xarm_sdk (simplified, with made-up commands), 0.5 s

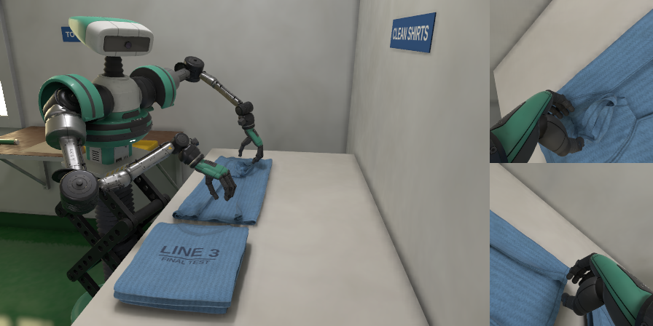R 458 -20 89, 16 4 -99, 96 24 16, 26, tips 15 26 124, 21 68 125, 4 68 125, -13 68 121, -28 70 109. L 350 451 66, -41 -5 -91, -88 -22 41, 52, tips 15 -14 125, 21 -80 126, 4 -80 125, -13 -80 122, -28 -83 109. Base. Camera 971 -1028 589, -37 87 -32, 92 39 0
right.set_servo_cartesian([458.2, -20.3, 88.9, 170.6, 0.2, 104.3])
right.set_gripper_position(234)
right.move_thumb(15.1, 26.1, 124.0)
right.move_index(21.4, 67.7, 125.2)
right.move_middle(4.5, 67.5, 124.9)
right.move_ring(-12.7, 67.7, 121.3)
right.move_little(-27.5, 70.1, 108.8)
left.set_servo_cartesian([350.3, 451.0, 65.7, 155.8, 2.6, -76.9])
left.set_gripper_position(458)
left.move_thumb(14.7, -13.6, 124.8)
left.move_index(21.1, -80.4, 125.7)
left.move_middle(3.7, -80.3, 125.3)
left.move_ring(-12.7, -80.4, 121.9)
left.move_little(-27.7, -83.0, 109.4)
base.move(0.0, 0.0, 0.0)

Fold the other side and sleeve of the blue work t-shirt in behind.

right.set_servo_cartesian([458.1, -20.4, 88.9, 170.6, 0.2, 104.3])
right.set_gripper_position(233)
right.move_thumb(15.0, 26.2, 124.0)
right.move_index(21.2, 68.0, 125.0)
right.move_ring(-12.6, 67.6, 121.5)
right.move_little(-27.4, 70.2, 108.8)
left.set_servo_cartesian([355.2, 444.4, 67.7, 155.8, 2.5, -74.2])
left.set_gripper_position(348)
left.move_thumb(14.8, -20.5, 124.8)
left.move_index(21.0, -73.9, 125.7)
left.move_middle(3.7, -73.8, 125.3)
left.move_ring(-12.7, -73.0, 122.0)
left.move_little(-27.7, -79.0, 109.4)
base.move(0.1, 0.1, 0.0)
